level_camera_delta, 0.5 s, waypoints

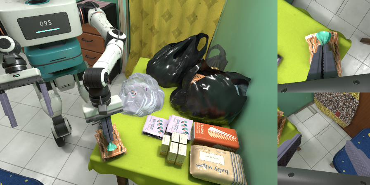R -367 476 382, 28 77 -58, -90 0 -44, 106. L -103 570 365, 8 98 -19, -90 0 -43, 2. Camera 674, 1 67 74, 100 -2 0

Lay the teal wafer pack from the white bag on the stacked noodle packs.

R500500500 L501513497500500500501
